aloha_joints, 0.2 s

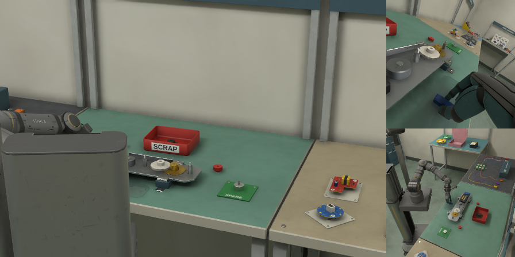R joints -84 66 -83 126 33 52 102, 394 -42 868, 28 -12 -95, -38 -92 0, 5, tips 13 25 104, 13 50 106, 6 36 62. Torso joints 514. Base. Camera -1179 -163 1664, 92 -5 -38, -5 -100 0
[-1.473, 1.153, -1.443, 2.204, 0.570, 0.901, 1.775, 0.07, 0.013, 0.025, 0.104, 0.013, 0.050, 0.106, 0.006, 0.036, 0.062, 0.514, 0.000, 0.000, 0.000]

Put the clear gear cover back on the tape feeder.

[-1.473, 1.153, -1.443, 2.204, 0.570, 0.901, 1.775, 0.00, 0.014, 0.033, 0.103, 0.015, 0.041, 0.102, 0.006, 0.036, 0.059, 0.514, 0.000, 0.000, 0.000]
